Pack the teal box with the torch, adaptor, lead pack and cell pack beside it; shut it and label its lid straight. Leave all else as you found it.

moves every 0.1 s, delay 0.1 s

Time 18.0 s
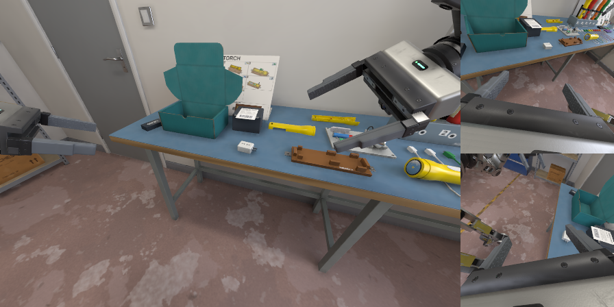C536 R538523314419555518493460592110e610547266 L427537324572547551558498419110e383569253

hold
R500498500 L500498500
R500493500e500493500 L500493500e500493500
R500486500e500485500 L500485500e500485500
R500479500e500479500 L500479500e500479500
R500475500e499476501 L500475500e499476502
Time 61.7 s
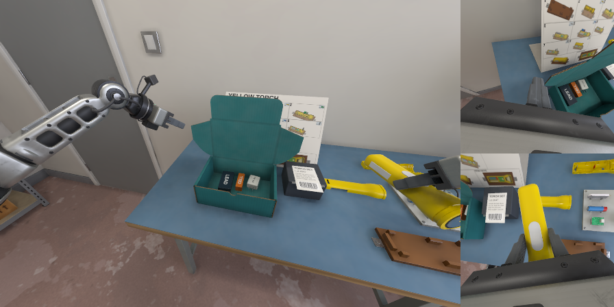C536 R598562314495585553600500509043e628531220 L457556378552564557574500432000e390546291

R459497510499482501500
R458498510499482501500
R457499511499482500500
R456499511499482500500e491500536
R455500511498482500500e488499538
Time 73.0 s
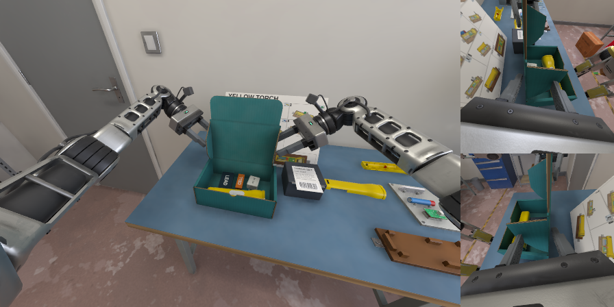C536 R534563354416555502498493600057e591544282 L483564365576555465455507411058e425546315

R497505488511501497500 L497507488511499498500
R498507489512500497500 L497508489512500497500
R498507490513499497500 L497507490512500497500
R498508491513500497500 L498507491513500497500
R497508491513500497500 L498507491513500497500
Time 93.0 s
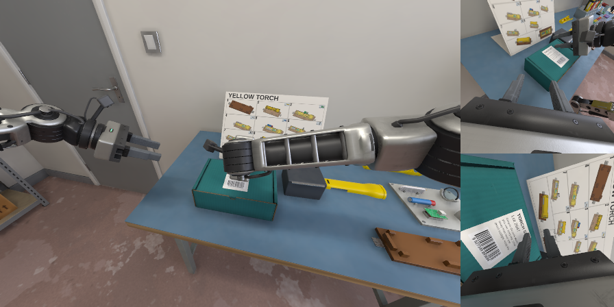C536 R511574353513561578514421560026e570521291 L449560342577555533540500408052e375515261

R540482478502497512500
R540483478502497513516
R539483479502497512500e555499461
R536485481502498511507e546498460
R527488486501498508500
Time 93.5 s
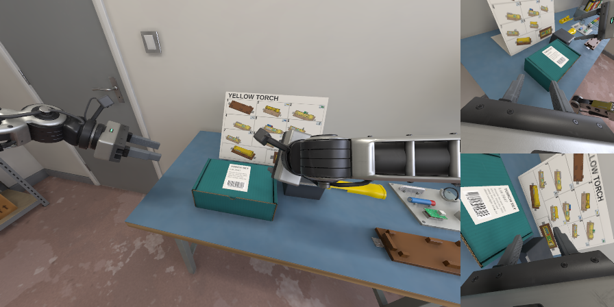C536 R533563341494559581529424558069e601519275 L449560342577555533539500408052e374515261

R518493490501499505500
R509496495501499503500
hold
hold
hold
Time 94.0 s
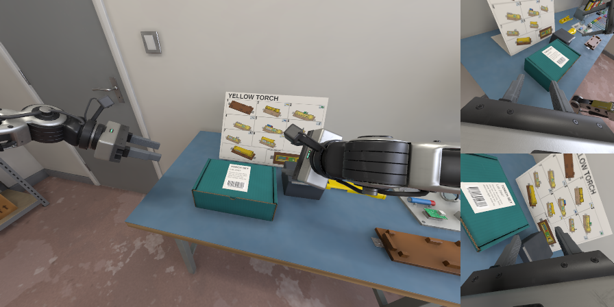C536 R540560337488557581534425557069e612519264 L449560342577555533540500408052e375515261

hold
hold
hold
hold
hold
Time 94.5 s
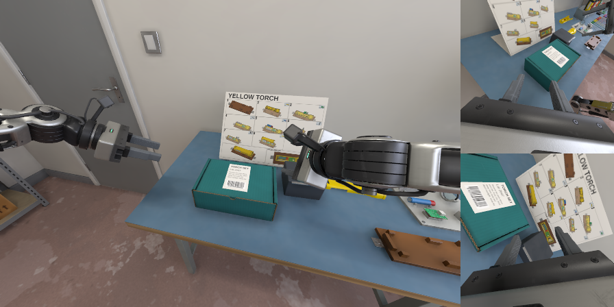C536 R540560337488557581534425557069e612519264 L449560342577555533540500408052e375515261

hold
hold
hold
hold
hold
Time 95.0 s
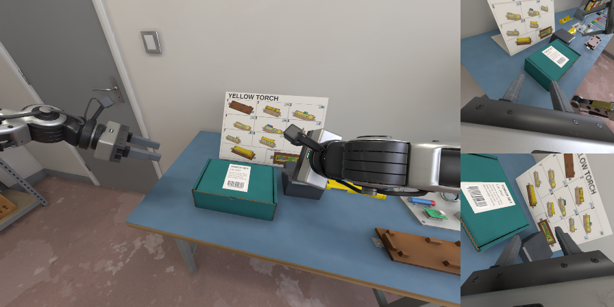C536 R540560337488557581534425557069e612519264 L449560342577555533540500408052e375515261

done
